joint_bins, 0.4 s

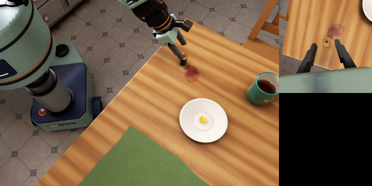R joints -58 61 30 98 68 -26 103, 167 662 72, 18 49 -85, 94 -34 0, 48. Torso joints 178. Camera 635 506 727, -45 -1 -89, 11 99 -7

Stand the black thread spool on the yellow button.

127 132 127 124 127 128 127 154 128
